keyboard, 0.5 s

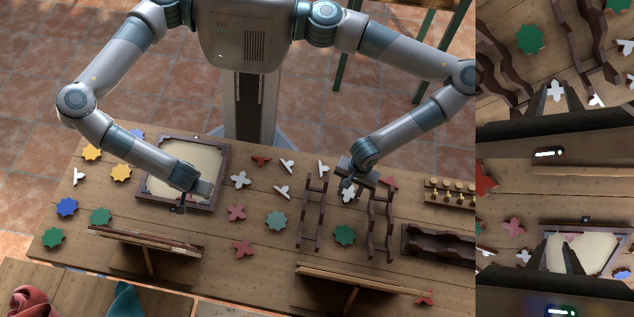R -138 1352 710, 10 95 29, -94 -1 33, 41. L 354 1377 715, 0 100 0, -88 0 48, 41. Base. Camera 1429, -1 85 53, 100 1 0

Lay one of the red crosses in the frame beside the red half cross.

R> d80 f12 s46 k11 e11 j6
